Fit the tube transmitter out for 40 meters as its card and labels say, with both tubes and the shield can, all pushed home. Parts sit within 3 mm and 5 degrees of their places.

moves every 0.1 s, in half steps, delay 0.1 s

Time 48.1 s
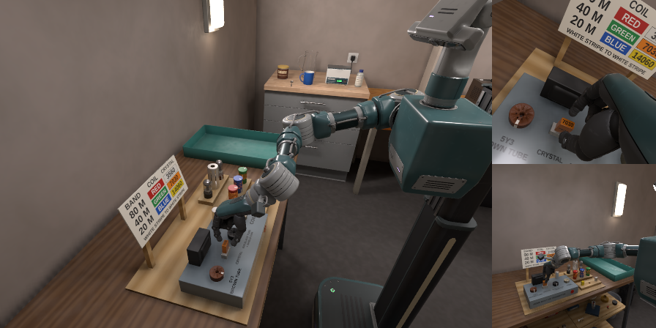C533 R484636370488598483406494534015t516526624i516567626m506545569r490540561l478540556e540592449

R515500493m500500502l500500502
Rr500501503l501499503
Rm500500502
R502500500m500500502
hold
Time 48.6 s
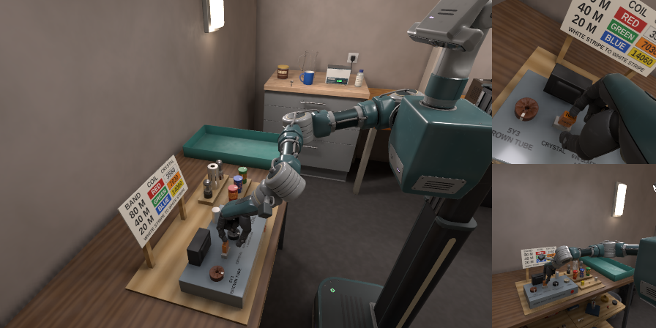C533 R486636369488598484406494534013t515527624i515567625m506544572r490540566l479539559e540591449

R502502500
R502508500m500499501
R504514500
R504520500
R504526500
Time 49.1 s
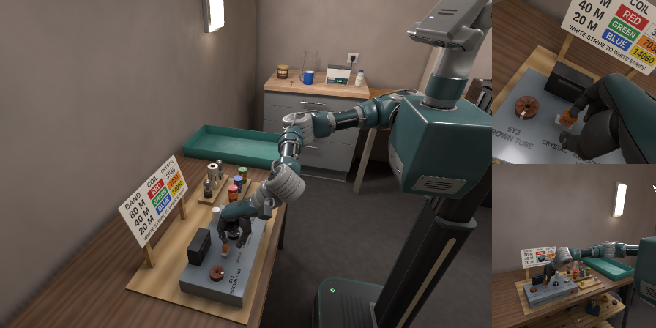C533 R487637369488598483406494534013t515527624i515566625m506543574r490540566l479539560e540592449

R506536501
R506544499
R506550501i499501502
R506556501
R506558499
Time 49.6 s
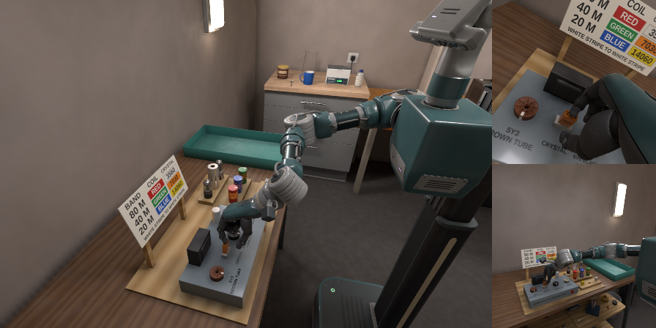C533 R486638370484597483406490534012t515527624i516565624m506543574r490540566l479539560e541594449

R506556499i499502502
R504538498
R502518498i498502502e500498502
R500496498i498502502
R500478498
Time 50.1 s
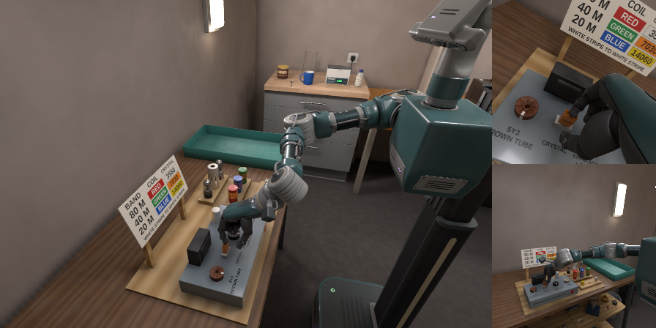C533 R487637369485598484406492534012t515527624i515566626m507543574r490540566l479539560e540593449

R502464500
R506462501i500499499
R506476499
R502492498
Ri500500499
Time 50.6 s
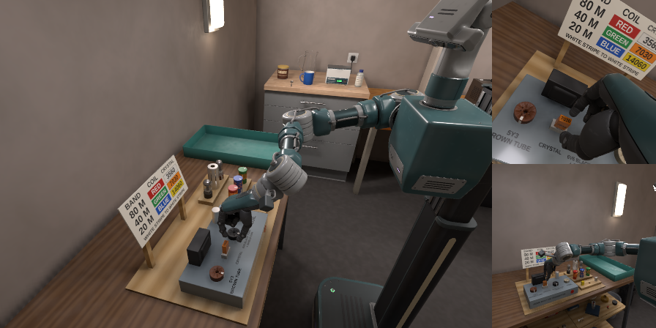C533 R487631369488598484406494534013t515527624i515566626m507543574r490540566l479539560e540590449

hold
hold
Rt500496501i500506502m499500504
Rt500484502i500519502m499503520
Rt500471501i505530501m498523542
Rt500466498i505530498m498556545
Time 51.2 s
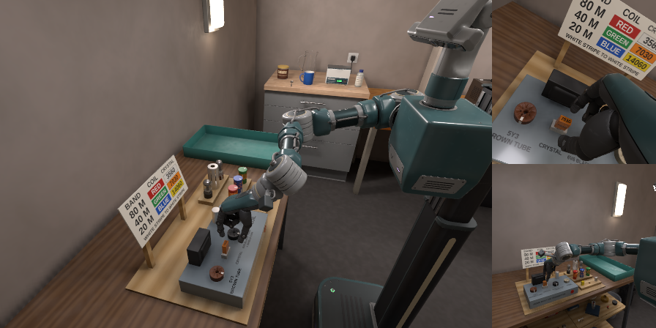C533 R487631369488598484406494534028t515518626i515578627m506543587r490540566l479539560e540589449

Rt500475497i506522497m500554530
Ri505510497m502541509
Ri504504499m502517500
hold
hold
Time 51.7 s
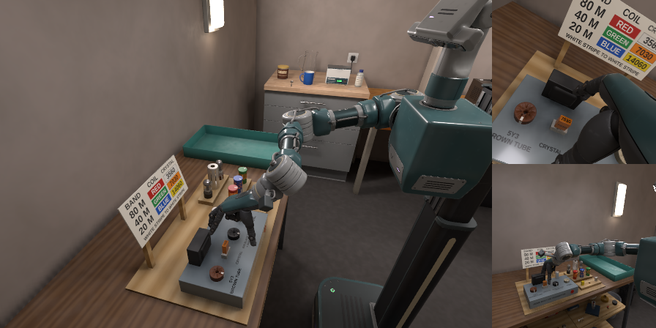C533 R487631369488598484406494534096t515489623i523604625m506605626r490540566l479539560e540589449

R502498504t500502501i500499501
R500498520t500510501i500493501m500494500
R496496540498500500500t500516501i500488501m500489500
R494494562496500502500t500513501i500487500m500489500e504498561
R492492578494498501500i500489500m500489500e510500581
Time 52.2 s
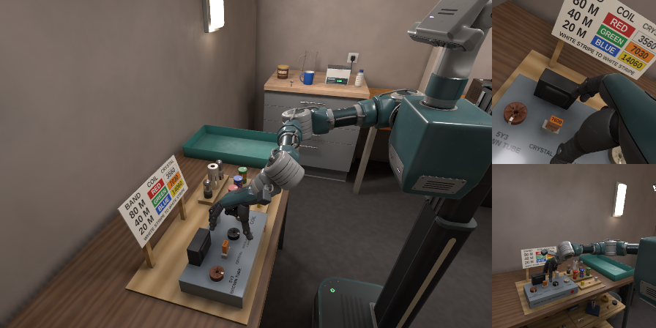C533 R486630375488598483406495534083t515498624i524595626m506598626r490540566l479539560e540590453

R491492592488498503500i500489500m500489500e520504603
R488492601483498504500t500501498i500488500m500488500
R487490605481498504500t500506499i500489500m500488500
R487492605480498504500t500509500i500495500m500489500
R490494603480496504500t500510500i500495500m500495500e558512606
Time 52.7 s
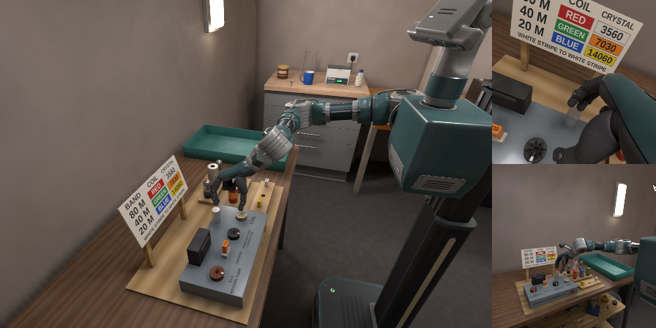C533 R482628400485594469406496533057t515507625i523578626m506580626r490540566l479539560e546591479

R490492603480496504500t500510500m500496500e562506599
R488492603479498506500t500502499i500496499m500498499r500500499l500500499e566508587
R488494603481498506500i500499500m500498500r499500500l500499500e568506579
R488496603481498504500t500499500
R486496603480498504500t500506500i500499500m500498500l500500499
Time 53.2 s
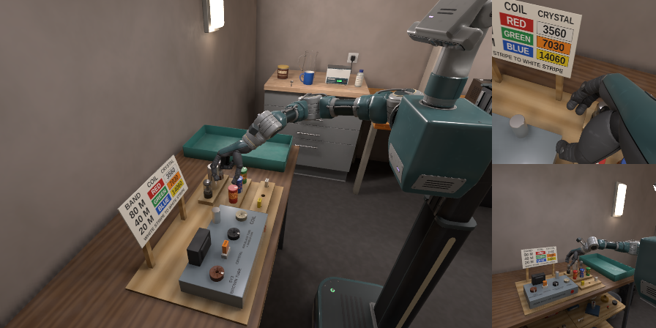C533 R479626428483586452405498531044t515515624i523574625m506575625r490540566l479539560e563594505

R486498603479496506500t500502500i500501500m501500500l500501500
R488498603479496506500t500502500i500499500m500499500
R488500603480498504500t500501500i500501500m500501500
R488500601481498504500r501500500l501500500e541492528
R486504599485498505500e534494522
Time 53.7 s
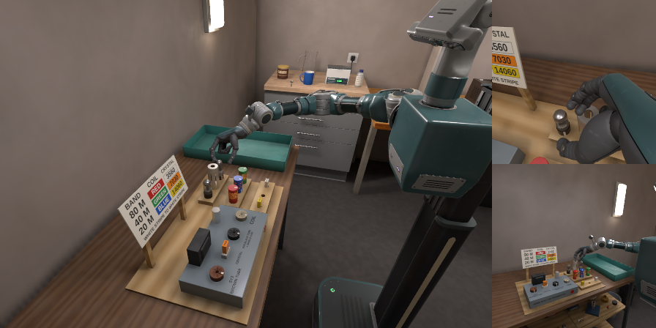C533 R475626456481574436404500529040t515519624i523574625m506574625r490540566l478540560e579594518

R487506593490500503500
R488512581
R489516565
R492522543500500500500
R496526524
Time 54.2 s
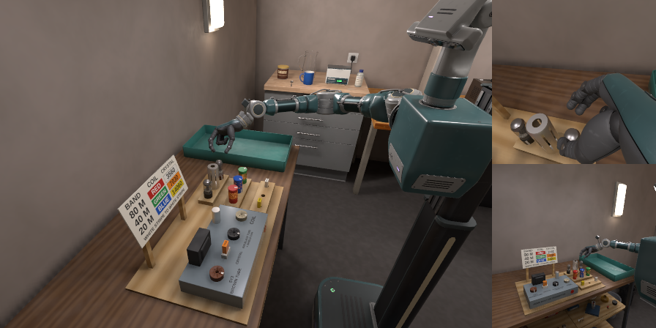C533 R471629478480570431404500528040t515519624i523574625m506575625r491540566l479539559e585595521

R499516508
hold
hold
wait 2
R500498496
R501498494
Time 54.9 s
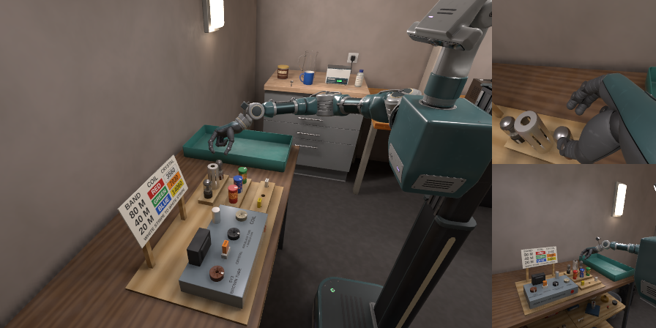C533 R470632480480569431404500528040t515519624i523574625m506575625r491540566l479539559e585597521

hold
R502498496
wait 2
R503512488
R502528480
R500538476
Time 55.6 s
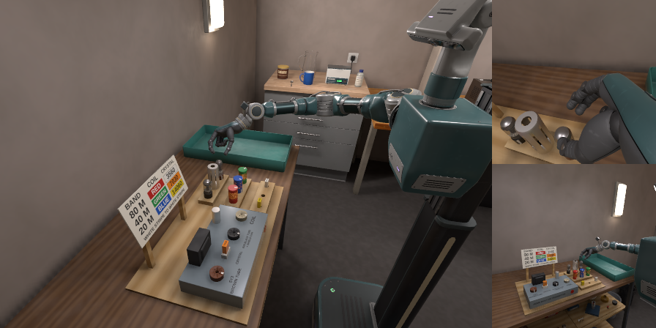C533 R470632479480570431404500528040t515519624i523574625m506575625r491540566l479539559e585597521

R500536480500498502500t500502500i500498500m500497500
R501532486t500505500i500495500m500495500
R501524492m500495500
R501514494t500504500i500495500m500495500
R500506496t500504500i500495500m500495500
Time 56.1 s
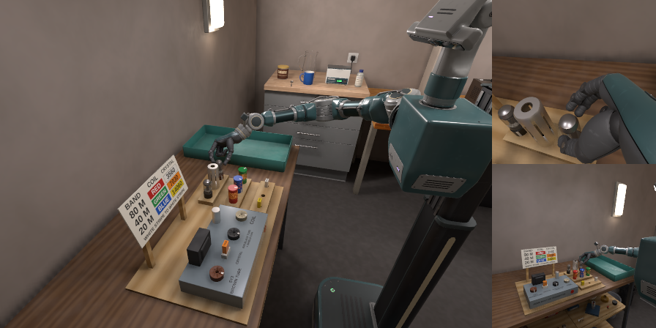C533 R470642476480569431404500527033t515523624i523570625m506570625r491540566l479539559e584602518

Rm500495500
Rt500504500i500495500m500495500
Rt500501500i500499500m500499500
Rt500506499i500498500m500498499r500500499l500500499
R502496496t500511497i499496499m500496498r500500497l500500497
R502482496t501513496i499495498m500495497
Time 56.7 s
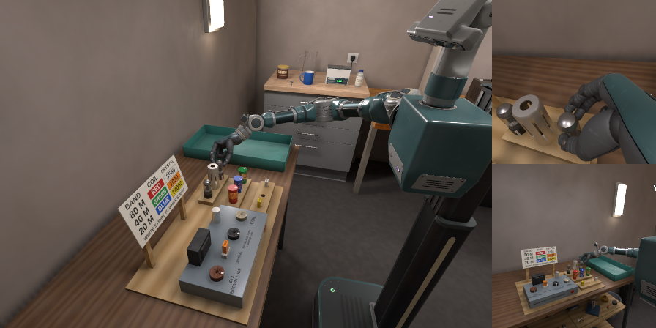C533 R470643475480569431404500527026t515525625i524566626m506565626r491540566l479539559e584602518

R502464496t501512497m500495498r500500497e499478508
R502442496t501512497i499493498m500493498r500500497l501501498
R503426492l501501498
R504410484r499500497l500501498
R504400476502498500500
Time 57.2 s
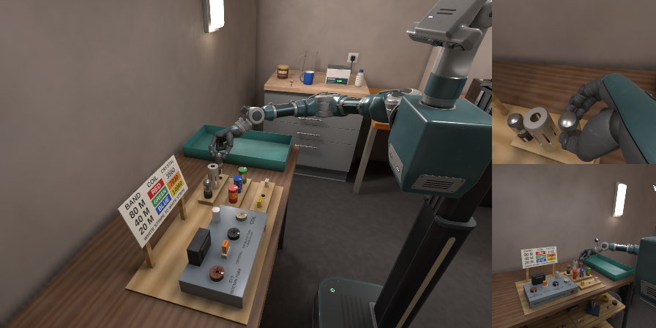C533 R470632475480569431404500527024t515527624i523566625m506565625r491540561l479540555e584596520

R504400462502494500500r500500497l500500498
R505404448500490500500
R505414432500486500500r500501498l500501498e471468489
R506424422500484500500e465470484
R507440410500482500500e464476480
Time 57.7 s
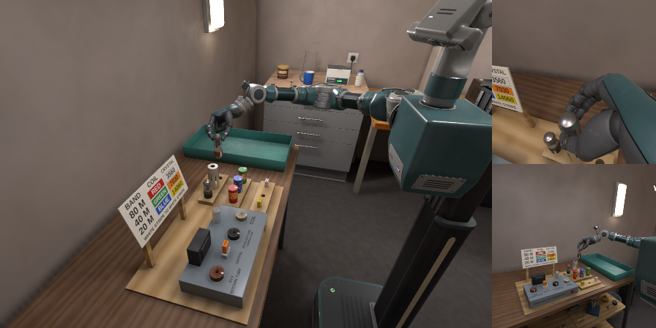C533 R471607464484570430402500521024t515527624i523566625m506565625r490540558l479541553e580587520

R508454402500482500500r500501499l500500499
R508466396500482500500
R509476394500482500500
R507486392498482500500r500501499
R507494390498482500500
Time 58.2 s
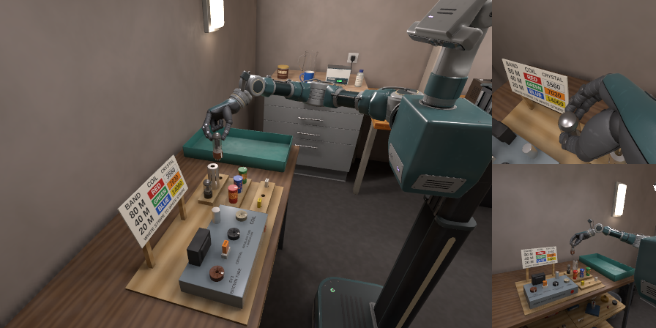C533 R473595439496570428400500505024t515527624i523566625m506565625r490542557l478541551e568583513

R507504390500484500500e456502455
R509510392500484502500e456498453
R509514392500482502500
R509518394500482500500
R507522394500482500500
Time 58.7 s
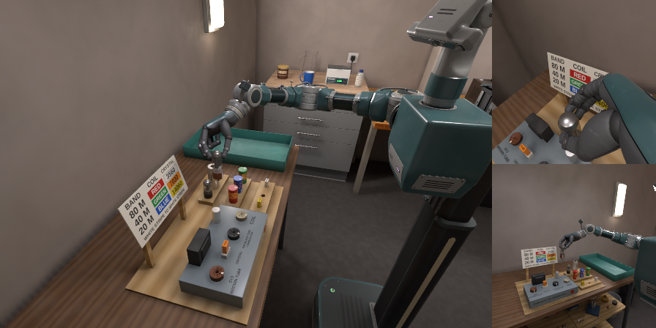C533 R475597410508569428401499489024t515527624i523566625m506565625r490542556l478541551e557583500

R507528394500482500500
R506534396500484500500
R506536398500484500500e469516431
R508540400500486500500e471518427
R508544402500490502500e477520429
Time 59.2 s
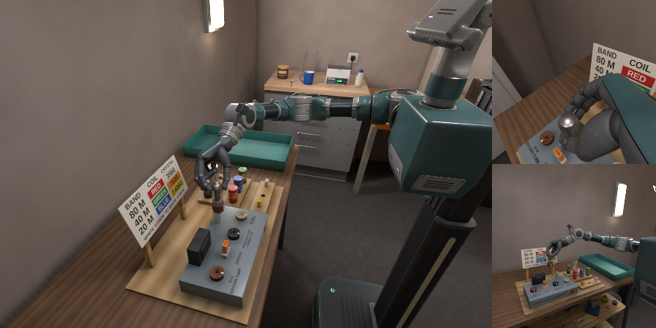C533 R476604385519569430403500474024t515527624i523566625m506565625r490542556l478541551e546588482

R507550408500492502500
R506550418
R507550434
R507546450500500500500
R505540468
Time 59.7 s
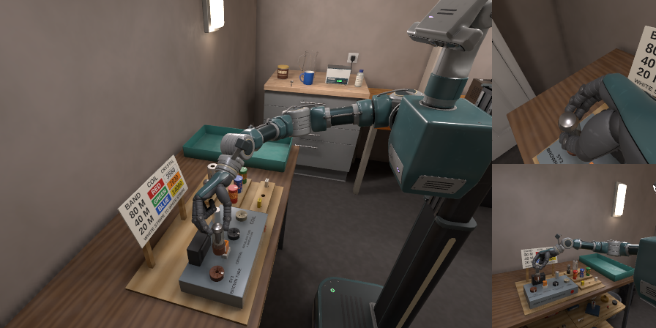C533 R478618360524569432406499466024t515527624i523566625m506565625r490542556l478541551e542594465

R504532482
R501518494
hold
R502498498
hold
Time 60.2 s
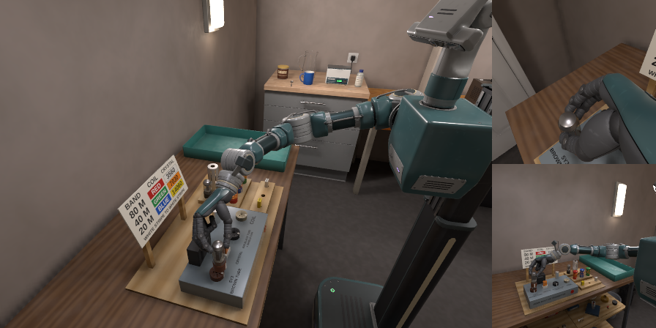C533 R479625355524569432406499466024t515527624i523566625m506565625r490542556l478541551e542597461

hold
R498498500502500496500
R494498499505500490500
R492498499507502487500e490476479
R494500499507502487500e490472481
R498502500t502512497r499501500
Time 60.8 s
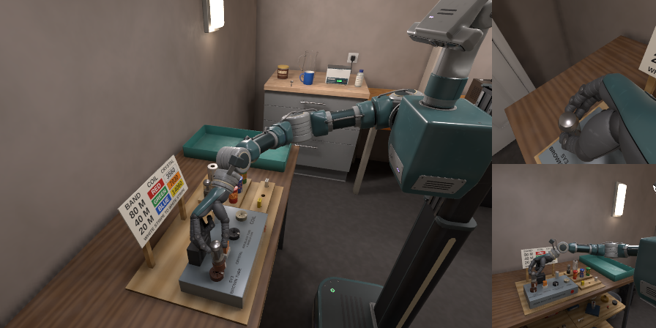C533 R477625355529570435406508467024t515527624i523566625m506565625r490542556l478541551e541595458

R500506500e498492496
R502510500e498490500
R502508500e498490500
R502510500e498494498
R502508500e498496498
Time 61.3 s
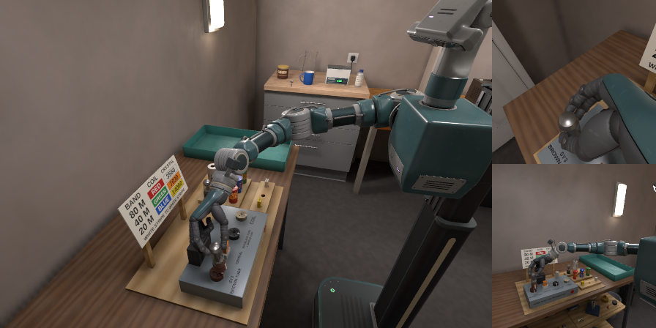C533 R477627355530570435406510467024t516527624i523566625m506565625r490543556l478541551e540591457

R502508500
hold
R504498498
R504498498t499512497
hold
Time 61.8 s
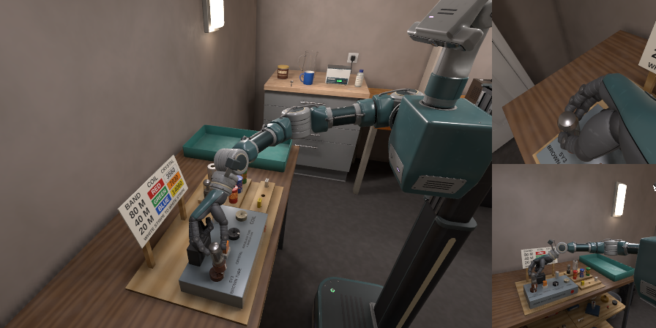C533 R476627356530570435406510467024t517526624i523566625m506564625r490543556l478541551e540590457

hold
hold
hold
R504488498
R504478498
R502480500
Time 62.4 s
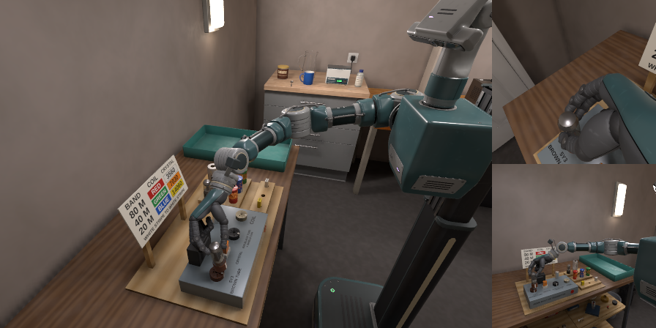C533 R477625356530570435406510467024t516526624i523566625m506564625r490543556l478541551e540589457

hold
hold
Rt499512497i500494498
hold
hold
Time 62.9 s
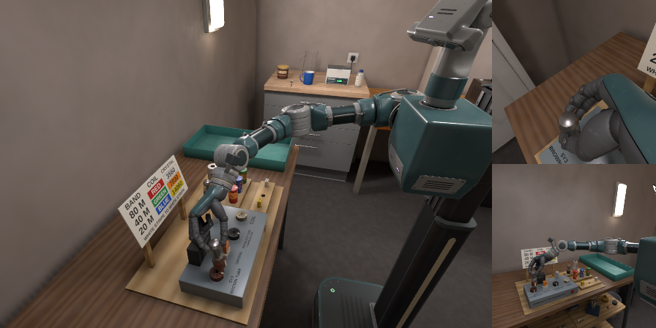C533 R477624356530570435406510467024t516526624i524565625m506564625r490543556l478541551e540588458

hold
hold
R504500500
hold
hold
hold
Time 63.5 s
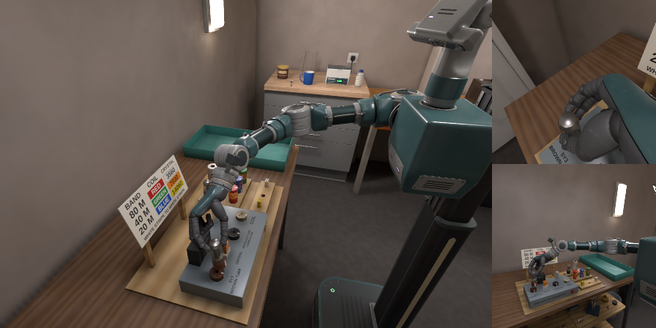C533 R477624356530570435406510467024t515526624i524565625m506565625r490543556l478541551e540588458

R502498498502500498500
R500498496506498497500
R500500496506498497500
R500504498
R502508500t501512498i499494499m499493497
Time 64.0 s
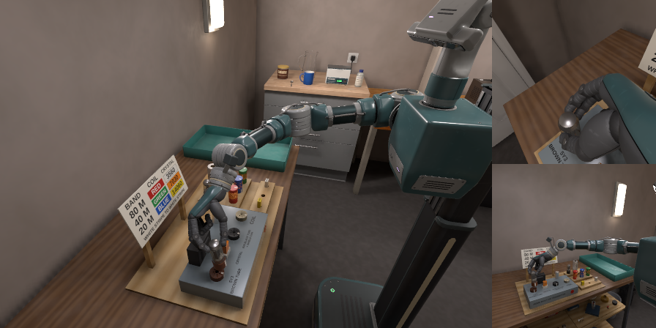C533 R476624356532571438407513467024t515526624i524565625m506565625r490543556l478541551e540587456

R502510500
R502508500
R502508498
R504508498t502513497
R504510498
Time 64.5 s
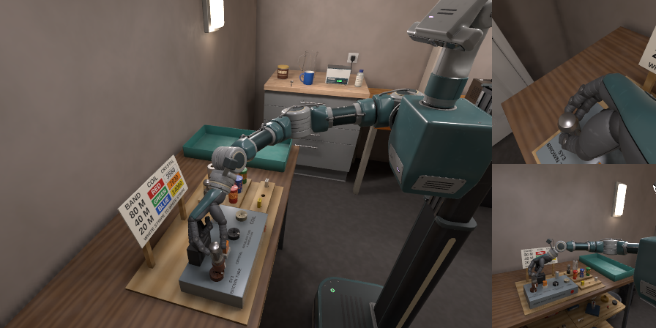C533 R476626356532571438407513467024t515526625i524565625m506564625r490543556l478541551e540589456

hold
R502498500
hold
R502500498
hold
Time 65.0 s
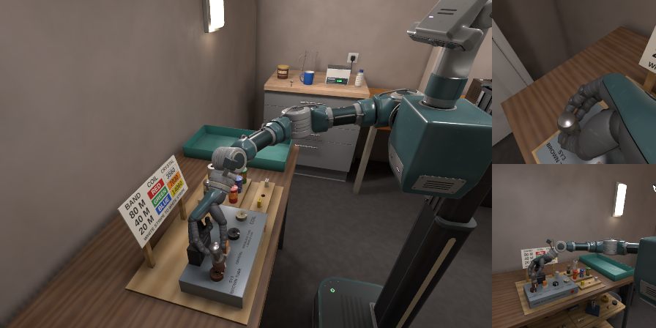C533 R476627356532571438407513467024t516526625i524565625m505564625r490543556l478541551e540589456

Rt499513496m500495498
hold
hold
R504490500
R504478500
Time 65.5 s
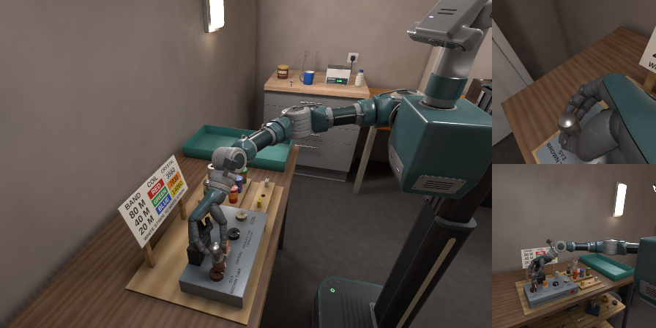C533 R476627356532571438407513467024t516526624i524565625m506564625r490543556l478541551e540589455

R502478498
hold
hold
hold
R502500500498500500500
R502502500494498501500
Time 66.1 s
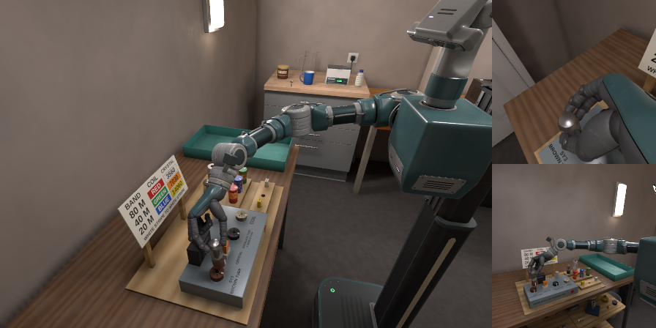C533 R476624356532571438407513467024t515526624i524565625m506564625r490543556l478541551e540587456

R502506500492498503500
R502510500
R502510500
R502508500
R502508498
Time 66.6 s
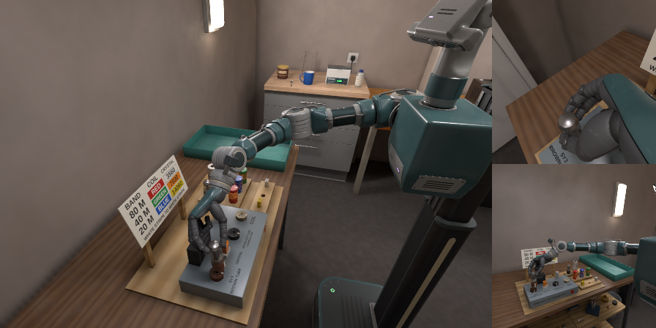C533 R476625356532569435407510465024t515526624i524565625m506564625r490543556l478541551e540591457

R502510498
R504510498
R504512500500500500500
R502498500
hold
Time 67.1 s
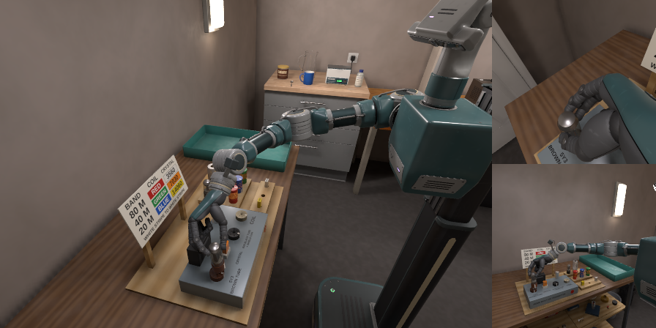C533 R476627355531569434407509465023t516526624i524565625m506564625r490543556l478541551e541592456

hold
hold
R504500498
hold
R502498498
R504490500
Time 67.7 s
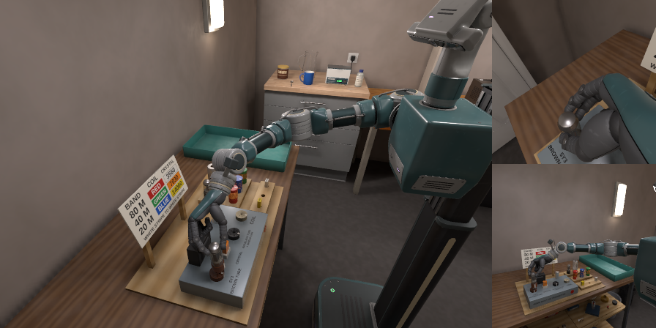C533 R476627356532569435407510465024t515526624i524565625m506564625r490543556l478541551e541592456

R504484500e498484504
R502486500
hold
hold
R502500498
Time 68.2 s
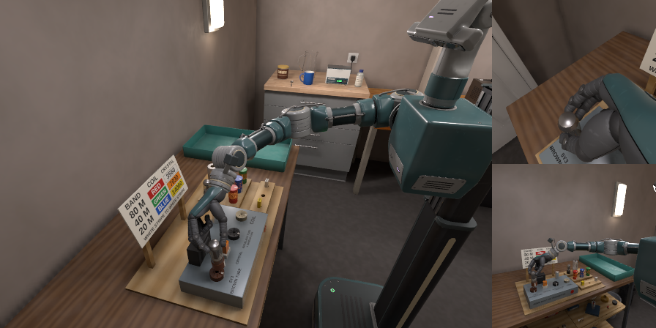C533 R476624356532569435407510465024t515526624i524565625m506564625r490543556l478541551e540589457

R504502498497502506500
R504502498497502510500t502512497i499493498
R504504498497502512500
R502504498497502510500
R504506498
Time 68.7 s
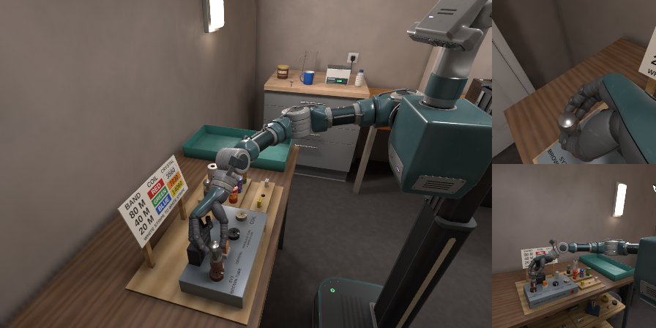C533 R476625355526570433406503466024t516526624i524565625m506564625r490543556l478541551e541590459

R502508498500500502500
R502510498
R502510498
R502508500
R502508500
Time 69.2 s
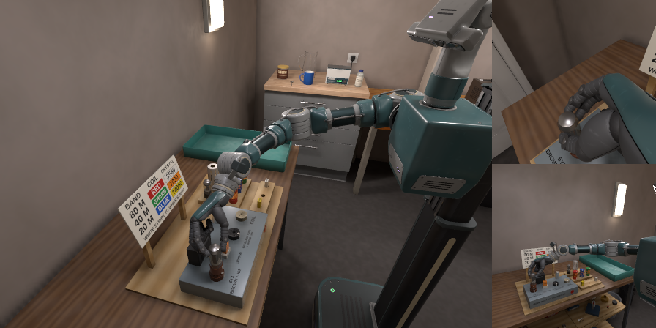C533 R476628355525570433406502467024t516526624i524565625m506564625r490543556l478541551e541592459

R502508500t500513497m501495499
R502508498
hold
R504502498
hold
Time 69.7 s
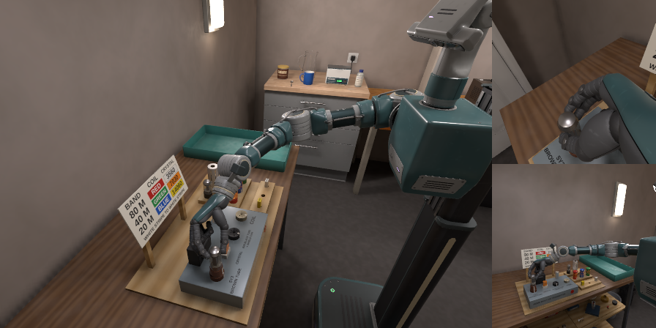C533 R476630355525570433406502467024t515526624i524565625m507565625r490543556l478541551e541593459

hold
Rt501509499i499495499m500496499
R502502498t500503500i500499500m500499500
R502500498t500499500i500501500m500501500
R502496498i500501500m500502500
R502482498t500498500i500502500m500502500
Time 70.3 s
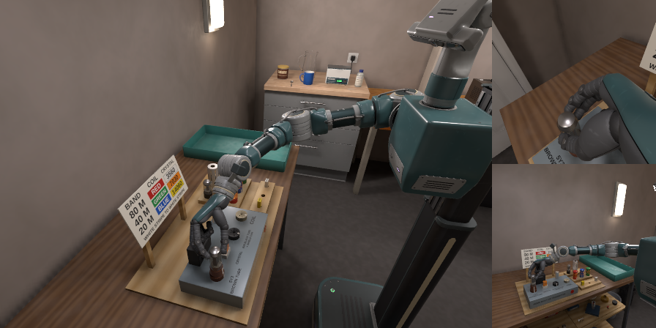C533 R476630355525570433406502467026t516525625i524566626m507565626r490543556l478541551e541593459

R504468498t500498500i500503500m500503500
R508458501t500494500i500507500m500508500r500499502l500500501e495474508
R516458502r500498503e497472514
R526468503t500497500r500499503l501498505e500474522
R534482501r500499506l501499503e502482524
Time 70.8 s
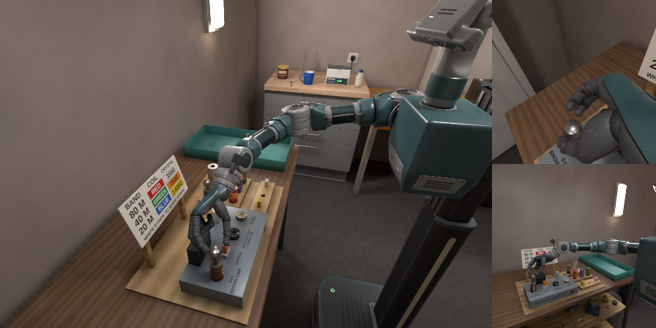C533 R478622355525570433406502467038t515520624i524572626m507573626r490542558l478541552e540588461

R530494503l501498505e502496518
R524502502r500500504l500499504e503504512
Rr500500502e501502506
Rr500500502
Rl501500501
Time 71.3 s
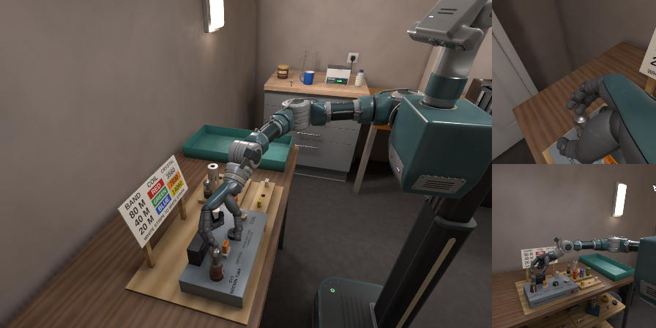C533 R484620356525569433406502467040t515519624i524574626m507575626r490541564l478539558e541586466

Rr500499501
R504500498
R504506496
R502514498
R502520498
R504522500m499500500
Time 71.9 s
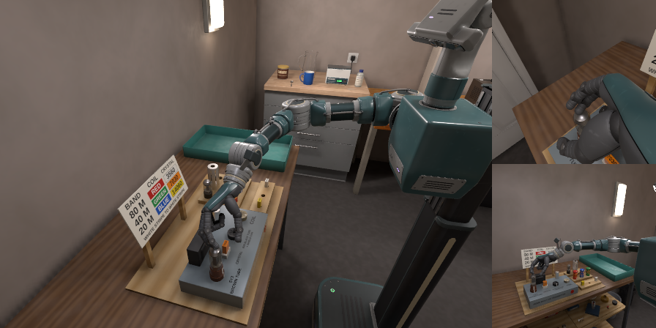C533 R484621356525569433406502467040t515519624i524574626m507574626r490540566l479539559e541586466

R504532500
R504540500
R504544500
R506548501m496501502
R506548501m495501503
